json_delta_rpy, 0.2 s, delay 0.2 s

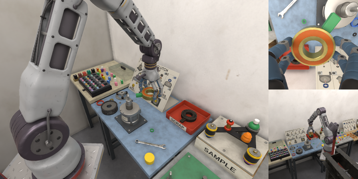R 631 -331 246, 1 0 -100, 73 68 0, 82, tips 19 -49 147, 18 49 147, -18 49 147, -18 -49 147. Base. Camera -16 -313 709, 82 9 -56, 7 -100 -6

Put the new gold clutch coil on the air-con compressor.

{"arm": {"position": {"x": 8.0, "y": 42.1, "z": -1.0}, "rotation": {"roll": 0.2, "pitch": 0.1, "yaw": 8.2}, "grip": 0.53}}
